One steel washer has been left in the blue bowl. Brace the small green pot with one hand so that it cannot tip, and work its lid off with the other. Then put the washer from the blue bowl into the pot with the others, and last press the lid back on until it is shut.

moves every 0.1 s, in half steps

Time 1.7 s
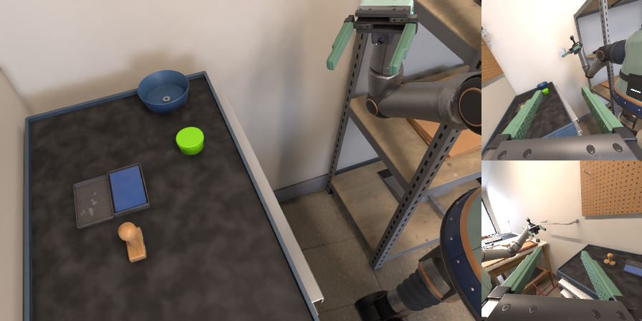C551 R540590367456506411414523545080e577656418 L532599263491507599597522507080e593641208

L500500500500500500494
R489510503501504499500 L492506512497496497500
R472524510504508498500 L479516527494490495500
R451542518510514498500 L463530547488482489500
R434558527511522497500 L448540564485476484500
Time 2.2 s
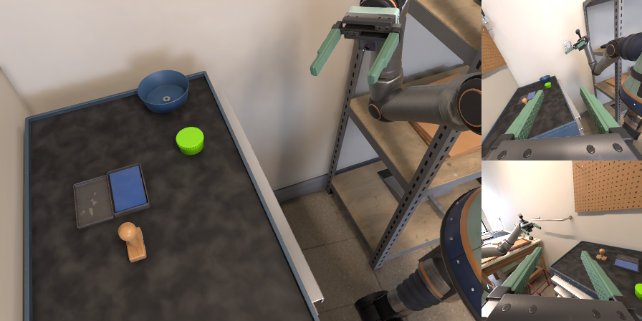C551 R533596369449511415418522552080e579658417 L527604270483514598597517515074e592642208

R425566530512524495500 L443544573483472483500
R421568532514526496500 L442548574481470483500
R421568532515526495500 L442548574481470483500
R420570533515526495500 L442548574482470481500
R420570533514526496500 L442548574483470483500
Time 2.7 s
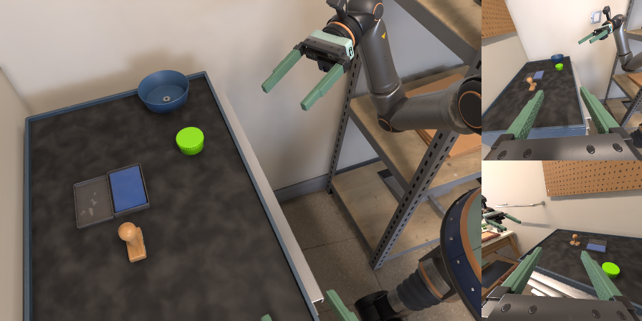C551 R513613377433523429431518570080e584664414 L512616289464532588593506536074e586639213

R420570533514528496500 L442548574482470484500
R420568533515528495500 L442548574481470483500e453476549
R421568534515526495500 L442548571481468483500
R421568534514526496500 L442548571482468481500
R421568534514528496500 L443548573482470481500
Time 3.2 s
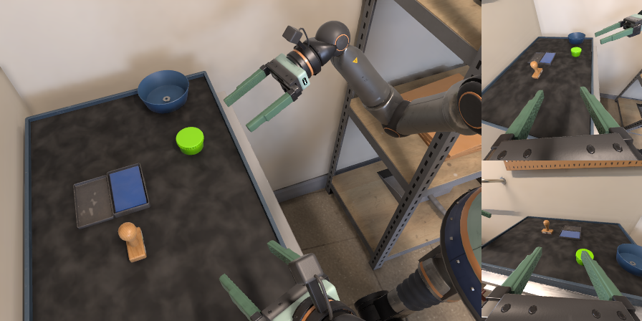C551 R490635387419535453453509588080e586666412 L496630310449555566579499562074e574632226

R423566536514528496500 L445548571481470483500
R424564534514526496500 L446546570481470483500
R437554529513522498500 L454538558484474485500
R454538521508516500500 L466530542487480488500
R474520511506510500500 L480518522493486493500
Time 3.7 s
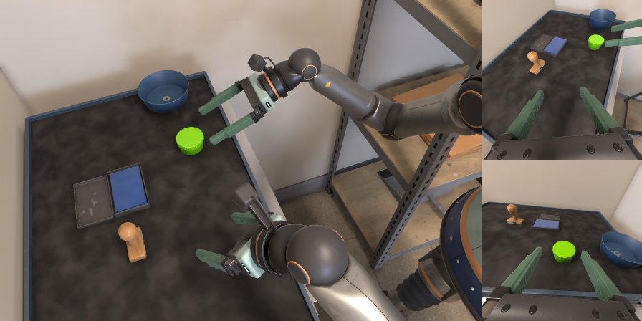C551 R474649394413542473470500595080e583666410 L484640326445570545564500577074e565622250

R489508503 L492506509
R497500500500502500500
hold
hold
R491510498
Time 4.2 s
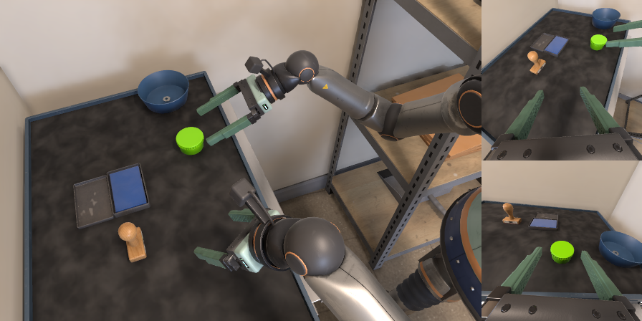C551 R473650394413542474472500596080e583666410 L483640326444570544562500578074e565621252

R479528497
R470540495
R468544493
R473538495
R484530497
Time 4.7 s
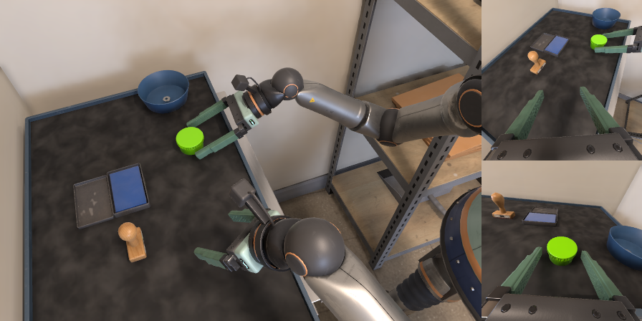C551 R466660393413542474472500596080e581668407 L483640326444570544562500578074e565621252

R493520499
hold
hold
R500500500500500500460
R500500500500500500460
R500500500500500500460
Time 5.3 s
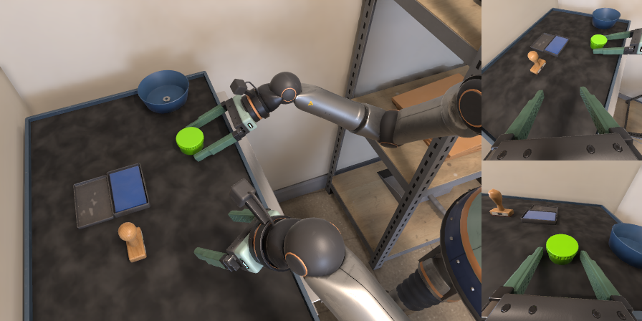C551 R465661393413542474472500596071e581668406 L483640326444570544562500578074e565621252

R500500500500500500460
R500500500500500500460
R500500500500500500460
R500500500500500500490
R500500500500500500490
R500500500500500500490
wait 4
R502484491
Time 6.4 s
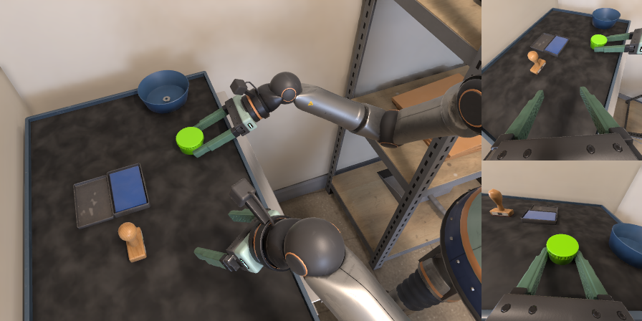C551 R465661393413542474472500596053e581668406 L483640326444570544562500578074e565621252

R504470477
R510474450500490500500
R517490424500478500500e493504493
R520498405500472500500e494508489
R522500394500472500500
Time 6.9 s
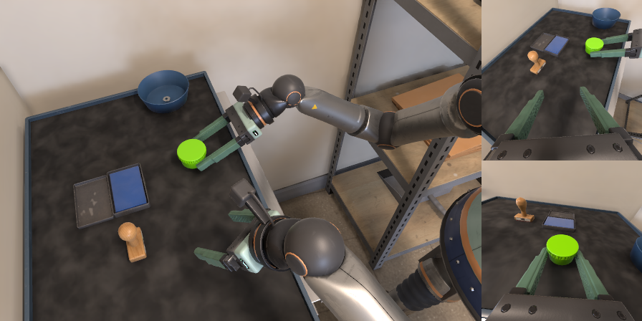C551 R469657377417542463460500591054e579669405 L483640326444570544562500578074e565621252

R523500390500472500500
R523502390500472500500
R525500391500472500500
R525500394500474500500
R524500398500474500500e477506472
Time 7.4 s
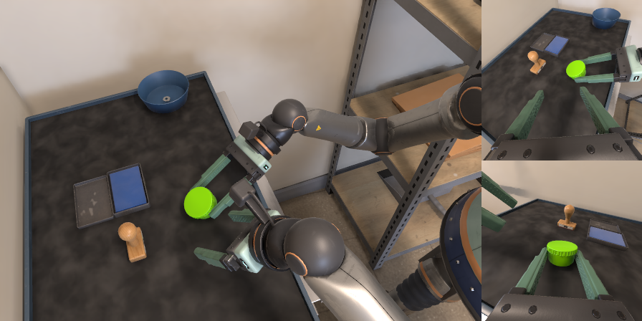C551 R475657348429542444438499579054e574670401 L483640326444570544562500578074e565621252

R520502408499476499500
R515506435499482499500
R509510463500490500500
R506520481500494500500
R503530487
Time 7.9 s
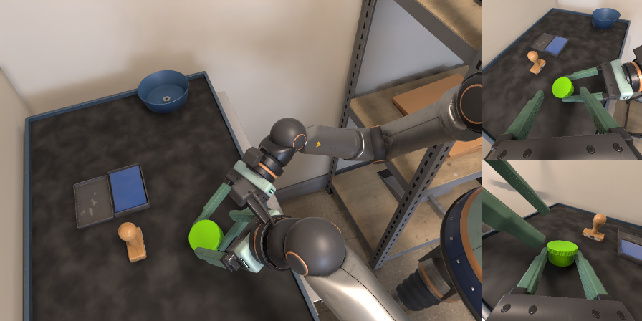C551 R478657333436540435428499570053e571671396 L484640326444570544562500578074e565621252

R502532491
hold
hold
R500516497
R500504500505498491510
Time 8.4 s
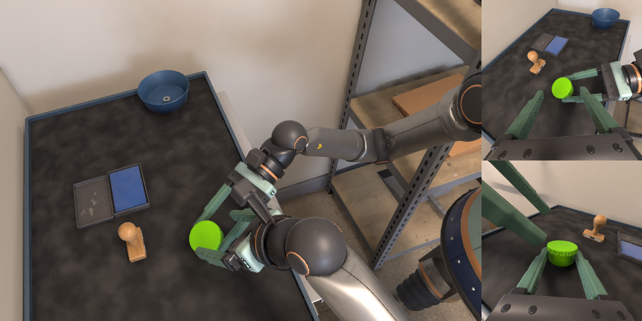C551 R478658332436539434428499570053e572671396 L484640326444570544562500578074e565621252

R499500501504498493504
R497494503
R503506505
R506516508
R506520511
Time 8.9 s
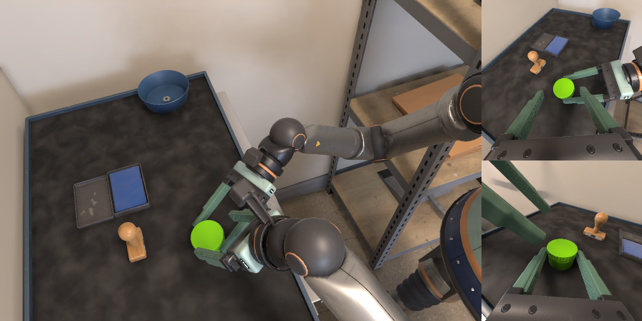C551 R478658333437541434428500569059e572671397 L483640326444570544562500578074e565621252

R508522509
R505512507
hold
hold
R500502500
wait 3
R500504500
hold
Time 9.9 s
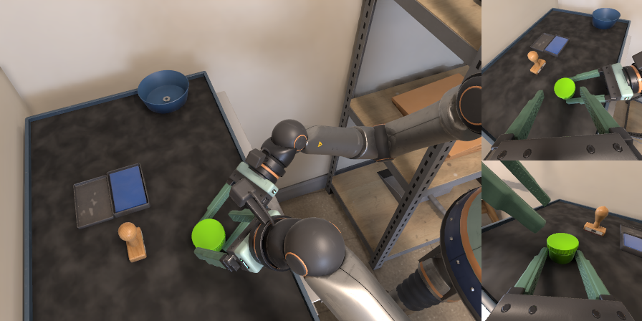C551 R479661335437542434428500569057e574671398 L483640326444570544562500578074e565621252

hold
R499502499 L491514513
R497502497500500500460 L480528525499500499500
R496502499500500500460 L475540534
R497502500500500500460 L475540534
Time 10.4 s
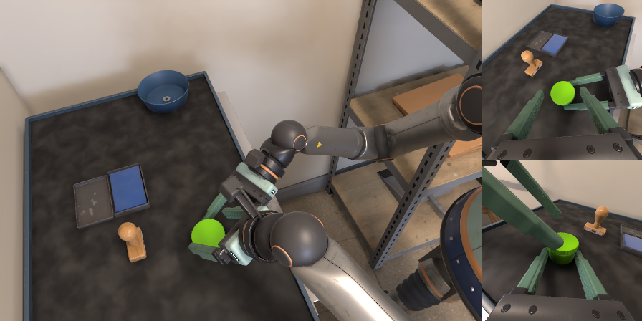C551 R479661334437541434428500569052e574671398 L479647332445571544562500578074e565621258

R499502499500500500490 L483538525
R500502500501500499490 L491530513
R500502500501500499490 L496526504
L497524500
L500516500
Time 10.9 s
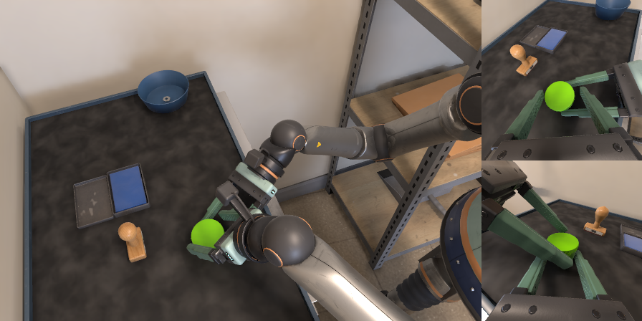C551 R479661334438542434427500569052e574671398 L478654334445571544562500578074e565623264

hold
hold
L499500499500500500488
hold
hold
hold
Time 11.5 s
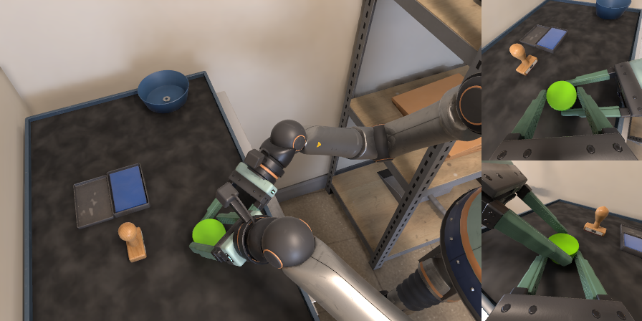C551 R479661334437542434427500569052e574671398 L477655334445571544562500578062e565624263

hold
hold
L500500500500500500460
L500500500500500500460
L501500501500500500490
L501500501500500500490
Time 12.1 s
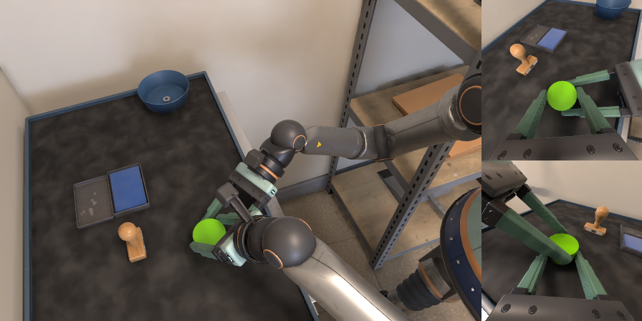C551 R479661334437542434427500569052e574671398 L478654334445571544562500578059e565624263

L500504500500502500490
L500510500
L500514500
L500520500
L500524500
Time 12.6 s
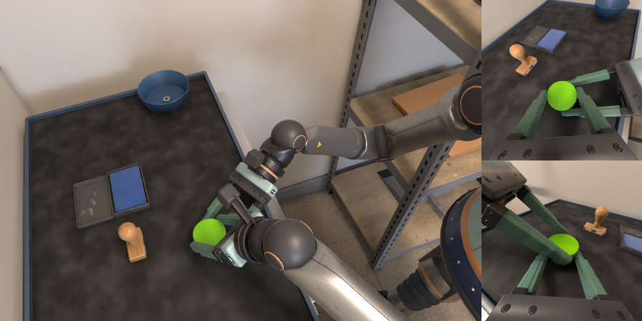C551 R479661334437542434428500569052e574671398 L477655334444570545563500578059e565625263

hold
hold
L500510500
L500498500
L500490500
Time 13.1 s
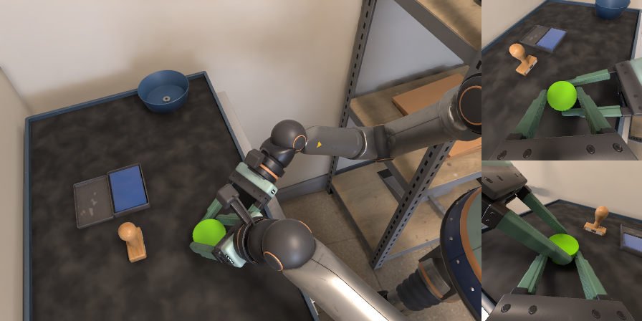C551 R479661334438542434428501569052e574671398 L477655334445571544563500578059e565624263

L500480500
L501466501
L504464496
L523470475
L545480452
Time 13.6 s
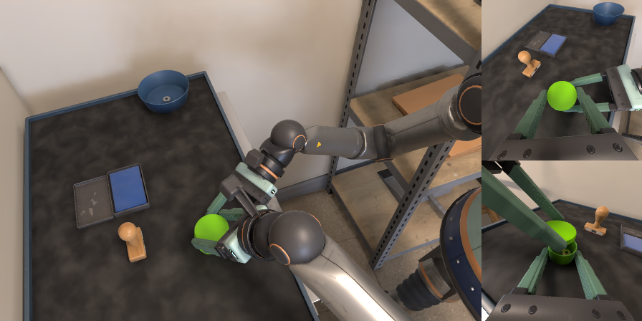C551 R479661334438542434427500569052e574671398 L481647331445571544563501578059e565621259

L561494437e512538409
L567498434
L556502443
L540502458
L521502479500500497500
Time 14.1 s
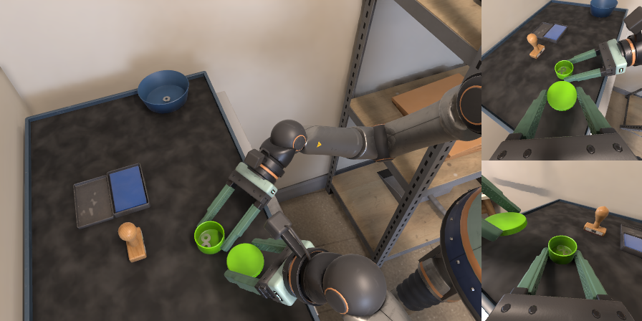C551 R479661334438542434427500569052e574671398 L495646317445570544563500578059e569629238

hold
hold
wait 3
R500502500500500500516
hold
hold
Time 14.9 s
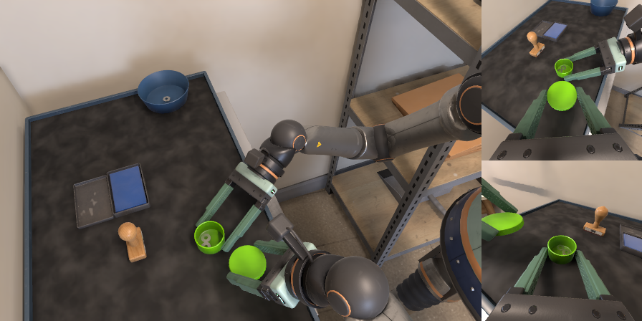C551 R479661335437542434428500569062e574671398 L495646316445571544563500578059e569629238

hold
hold
R500502497
R501490499
R504468504
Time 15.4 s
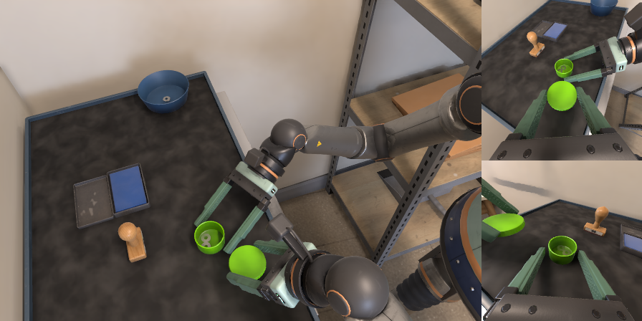C551 R479660334438542434427501569068e574671398 L495646316445571544563500578059e569629238

R504442514
R504424525e468478515
R497434543503508497500
R485464559502520491500
R472488577503528487500
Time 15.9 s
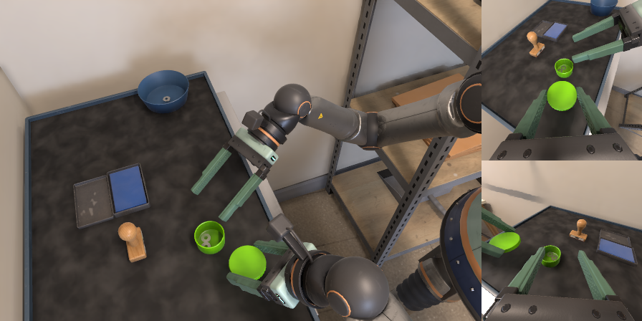C551 R478646345433545441434502575068e568665402 L495646316445571544563500578059e569630238

R464496594505532486500
R462498603505534486500
R461500604505534486500e487478518
R462500606505534486470e484476515
R462500606503536484500
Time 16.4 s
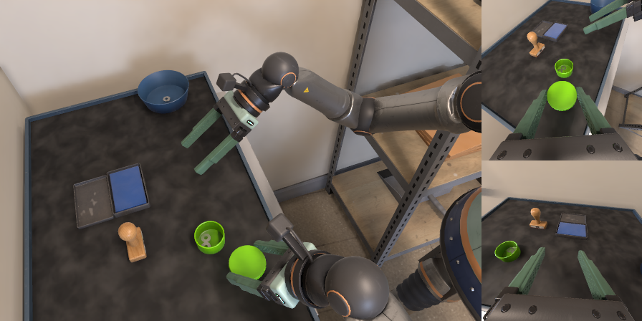C551 R469646370426556462458506591067e564659408 L495646316445571544563500578059e569629238

R464500604505534486500
R464500607505534486500
R465500605505534486500
R466498604505534486500e472462510
R466498604506534484500
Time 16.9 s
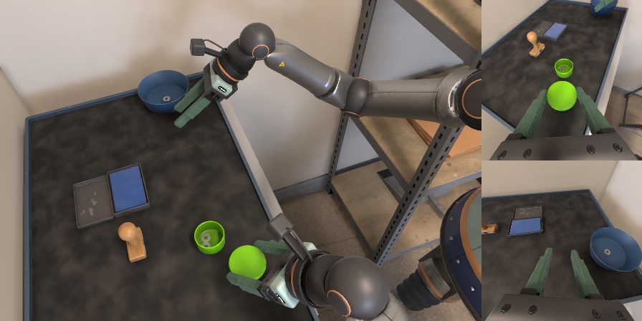C551 R459646401428569490492506600038e558649413 L495646316445571544563500578059e569629238

R468498605505536486500
R468500605505536486500
R469498604505534486500
R474498589505528488500
R480498565504520493500
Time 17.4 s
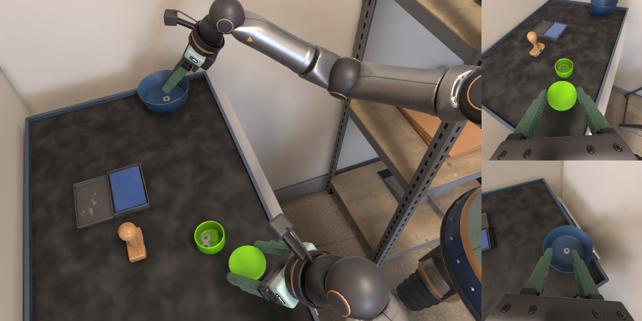C551 R451646427438578512521502598038e550636414 L495646316445571544563500578059e569629238

R487500539502514494500e486472501
R494500516
hold
R501500499
hold
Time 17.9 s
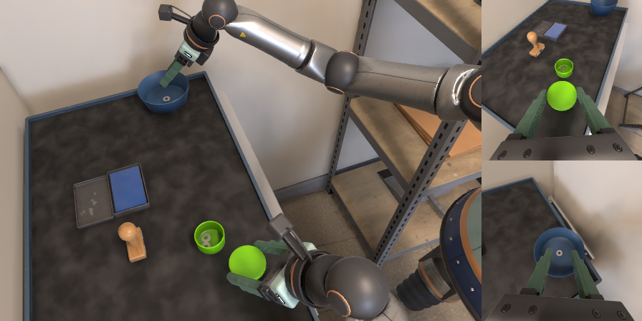C551 R450646431440579516526500597038e548632415 L495646316445571544563500578059e569630238

hold
R493516499500500500488
R484534499
R479550500
R479554500501500501500
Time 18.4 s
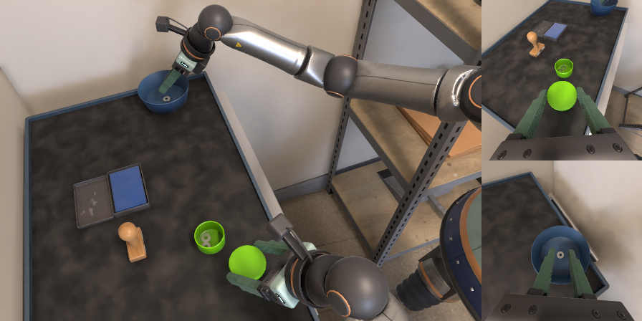C551 R447653431441579516526500597026e547634413 L495646316445571544563500578059e569630238

R483544501
R490532502
R496524502
R499520499
R499512499
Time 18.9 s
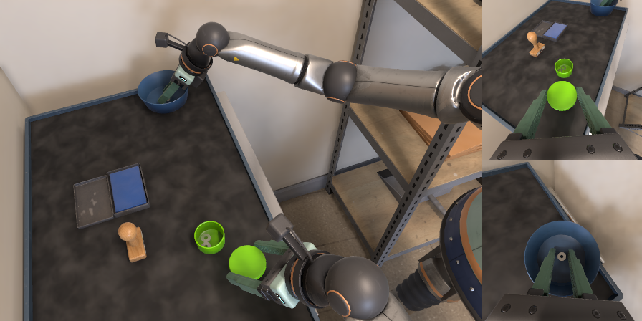C551 R445661431440578516526500597026e548637412 L495646316445571544563500578059e569630238

R500504500
hold
R501502501500498500474
hold
hold
R499502501
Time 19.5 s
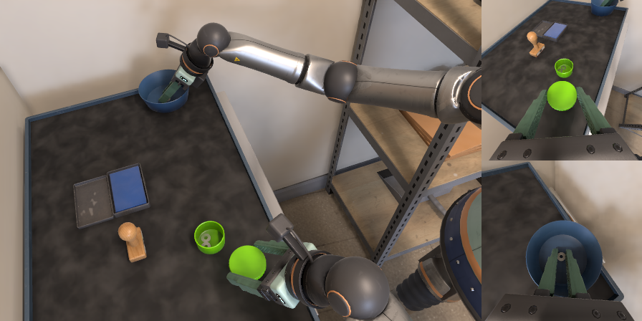C551 R445661431440578516525500597015e548637412 L495646316445571544563500578059e569630238

hold
hold
R507478498
R512454495
R519430490
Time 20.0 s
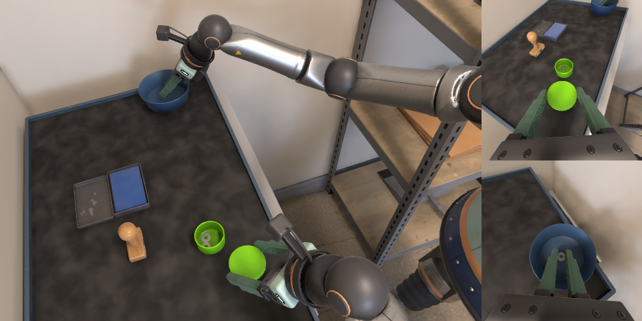C551 R447655430440578516525500597014e548635413 L495646316445571544563500578059e569630238

R524424482e496484504
R526442462501492496500
R526470438501484490500
R529494413502478486500
R529504398502474486500
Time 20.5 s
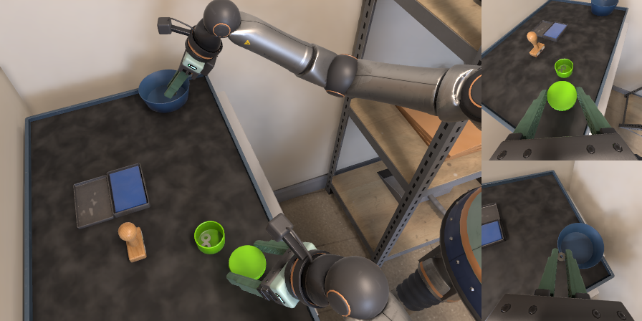C551 R454645414444582510512497599014e548633414 L495646316445571544563500578059e569629238

R532510389502472486500e494502492
R533512390502472483500e491500489
R533512390502472483500e485494487
R532512389501472484500e483494483
R533510390502472486500e479496476
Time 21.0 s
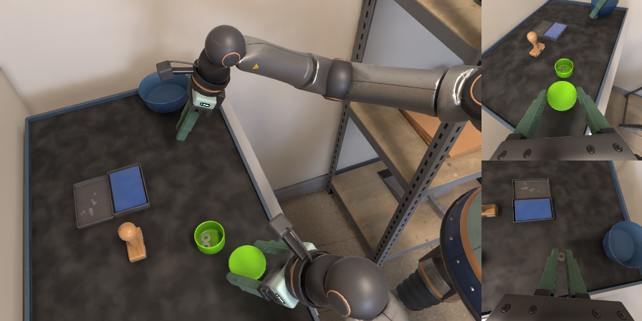C551 R463647385455589498486495599014e545633410 L495646316445571544563500578059e569629238

R533510390502472486500e476492473
R533512390501472484500e476488473
R532510392501472484500e474476475
R533510393503472484500e473470473
R535510395502472486500e471472466
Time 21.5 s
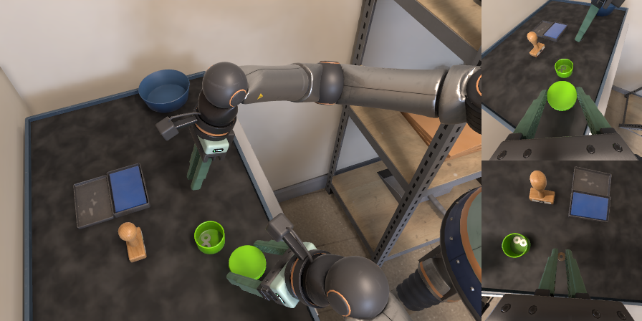C551 R471650358467594492463495593014e538629403 L495646316445571544563500578059e569629238

R533510393501472484500e471476458
R531508399502474486500e470476452
R525506421502480489500e478478462
R518504447501486493500
R508502473
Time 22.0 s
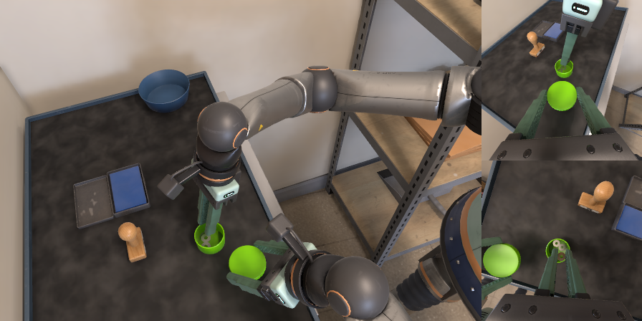C551 R478652334481597488443499582014e531623392 L495646316445571544563500578059e569629238

R502502491499498499500
hold
hold
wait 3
R499498501
hold
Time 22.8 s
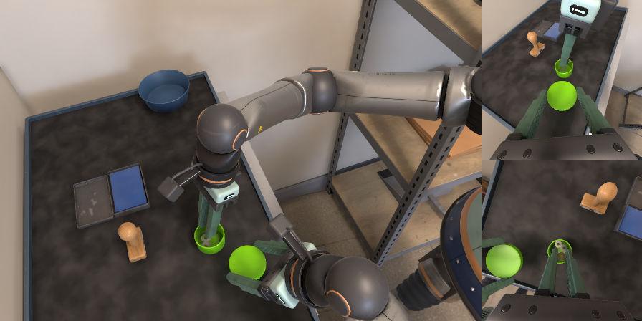C551 R478652334481597487443500582014e531623392 L495646316445571544563500578059e569629238

hold
hold
R501510496
R504520493
R504528493
R500528497
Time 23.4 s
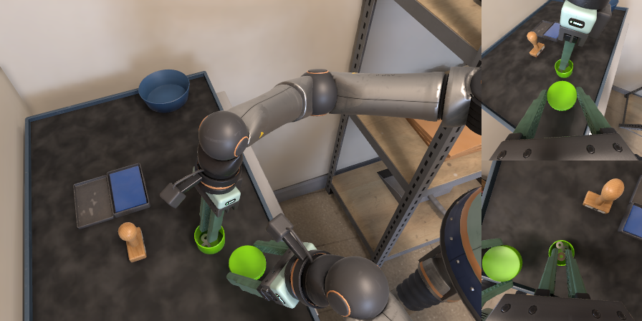C551 R479655333481597487443500582014e531625392 L495646316445571544563500578059e569629238

R500526500
R500522500500500500510
R500512500500500500504
hold
hold
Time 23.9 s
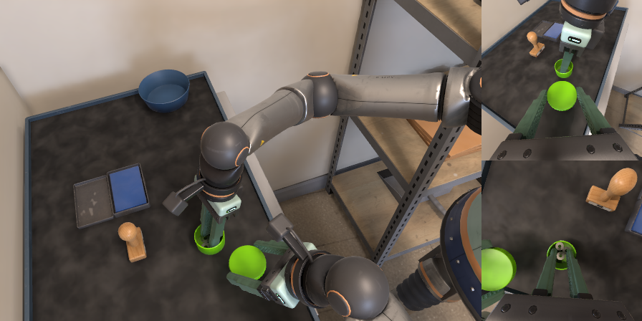C551 R479660333481597488443499582018e532627392 L495646316445571544563500578059e569629238

hold
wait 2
R500480500
R500462500
R501458501495498506500
R503468503489496512500
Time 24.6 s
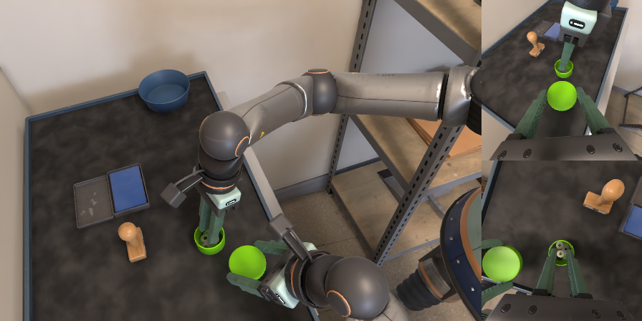C551 R479653333479597486443500582018e532624393 L495646316445571544563500578059e569629238

R502484504483494519500
R500498503479492524540
R500502503477492525540
R503502503477492525540
R504504504477492525536
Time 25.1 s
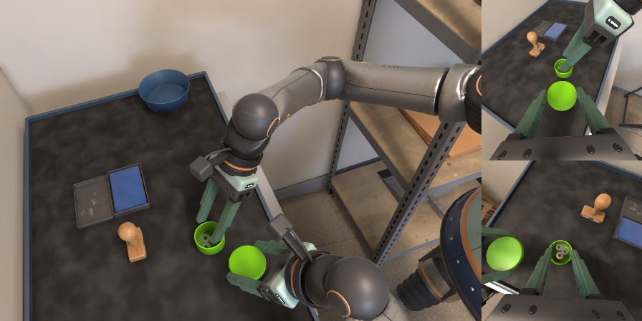C551 R479652334461586467438502578043e540628407 L495646316445571544563500578059e569629238

R503504505476492527500
R502502504476492527500
R504500504477492525500
R506500502477492525500
R504500504476492527500
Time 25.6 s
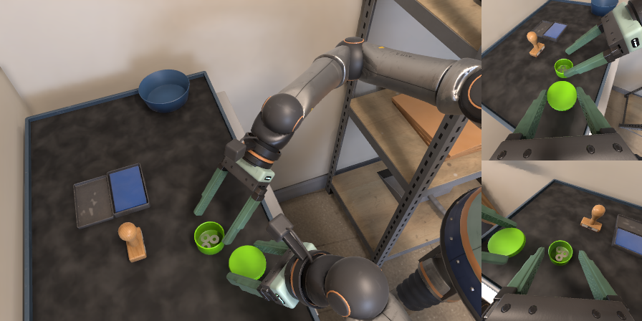C551 R480652335445565448432501573070e555628422 L495646316445571544563500578059e569629238

R504500504477492525500
R504498504479492524500
R504498504483494519500
R504500501487494512500
R503500500492496506500
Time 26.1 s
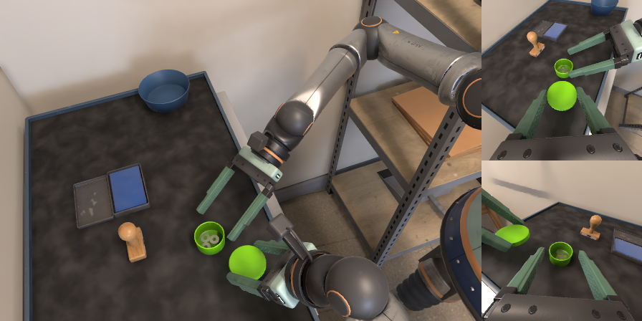C551 R481652336438545436428500569070e564623430 L495646316445571544563500578059e569629238

R500500500
hold
hold
R494514495
R491526489
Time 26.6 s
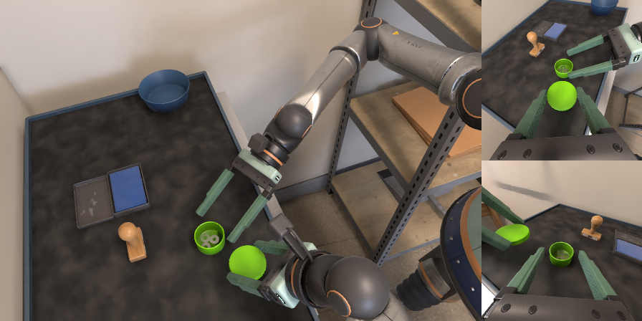C551 R481654336438542434427500569070e564623430 L495646316445571544563500578059e569629238

R489532488501502501500
R491530489
R493524493
R496520496
R499512499
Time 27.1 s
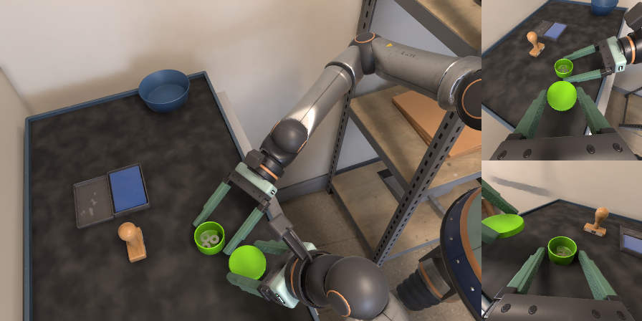C551 R479661334437542435428499569070e563630427 L495646316445571544563500578059e569629238

hold
hold
R500502500500500500460
R500502500500500500460
R500502500501500499460
R497502503501500499460
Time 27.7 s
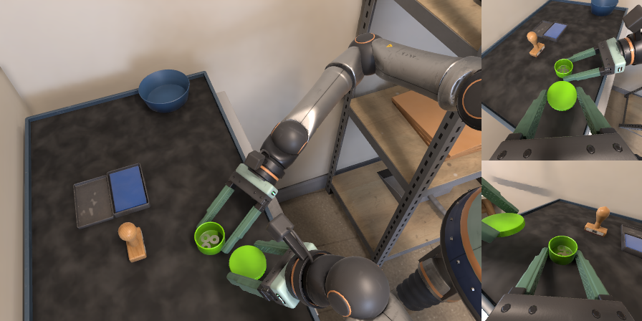C551 R479661333437542435428499569053e563631427 L495646316445571544563500578059e569629238

R499500501500500500490
R500500500500500500490
R500500500500500500490
hold
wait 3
L484502515
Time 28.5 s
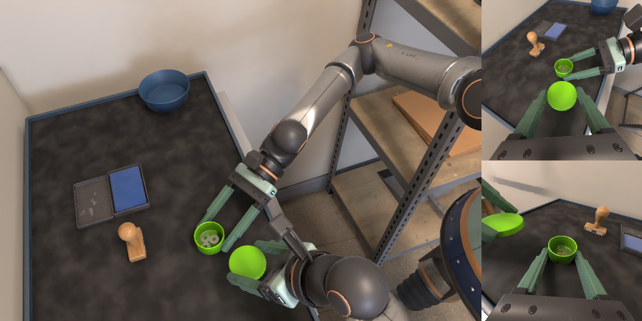C551 R479661334437542435428500569052e563630427 L495646316445571544563500578059e569629238

L467502535
L451502552
L440502559
L440504559
L448506553
